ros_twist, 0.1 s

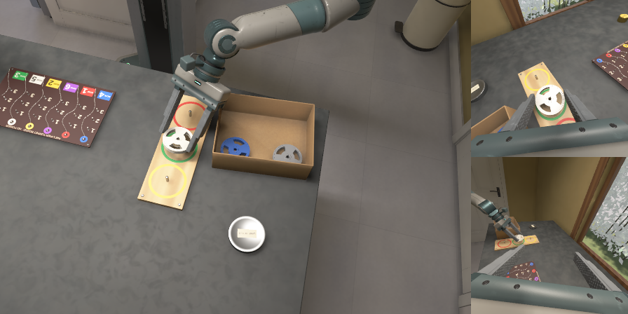R 608 -5 1164, 33 84 -43, 94 -35 3, 128. L 517 401 920, 63 -15 -76, -24 -97 0, 74. Camera 947 667 1758, -46 -12 -88, -38 92 7

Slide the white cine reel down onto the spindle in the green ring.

right_twist: {linear: {x: 0.000, y: 0.000, z: 0.000}, angular: {x: 0.00, y: 0.00, z: 0.00}}
right_gripper: {position: 0.128}
left_twist: {linear: {x: 0.001, y: -0.003, z: -0.002}, angular: {x: 0.03, y: 0.10, z: 0.00}}
left_gripper: {position: 0.064}
